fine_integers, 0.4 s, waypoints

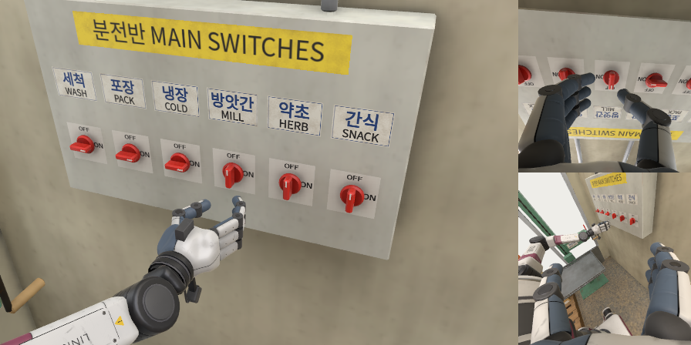R 334 -67 1440, 41 87 -29, 85 -48 -24, 126, tips 0 -75 145, 23 74 147, 0 74 147, -23 74 147. L 627 526 1215, 100 0 0, 0 100 2, 39, tips 0 29 145, 23 -23 146, 0 -29 147, -23 -29 147. Camera 66 250 1656, 81 29 -51, 34 -94 0
33389,-6723,143964,-18575,-8770,-11720,12610,0,-7529,14510,2303,7361,14675,0,7361,14675,-2303,7361,14675,62679,52628,121508,161,15686,132,3949,0,2866,14456,2303,-2263,14588,0,-2853,14683,-2303,-2868,14699

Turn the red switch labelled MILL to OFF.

33426,-6729,143956,-18581,-8765,-11724,12610,0,-7528,14510,2303,7360,14675,0,7360,14675,-2303,7360,14675,59827,50496,121551,181,15678,126,4482,0,3241,14447,2303,-2965,14650,0,-3044,14700,-2303,-3056,14717
